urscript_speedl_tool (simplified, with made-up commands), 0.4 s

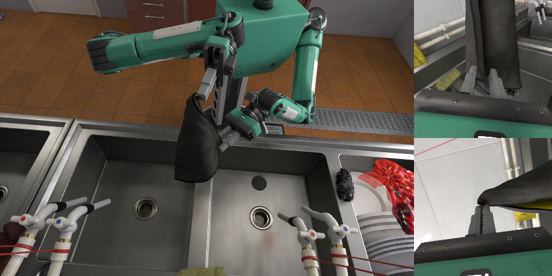R 5 361 360, -33 15 -93, 9 99 13, 2. L 61 583 370, -75 26 -61, -54 30 78, 24. Camera 1089, 3 83 56, 100 -4 0

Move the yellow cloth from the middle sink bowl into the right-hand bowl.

right: speedl(in_tool([0.000, 0.000, 0.000, 0.00, 0.00, 0.00]), a=5)
right: rq_move(254)
left: speedl(in_tool([0.001, -0.002, -0.012, 0.00, 0.00, 0.00]), a=5)
left: rq_move(199)
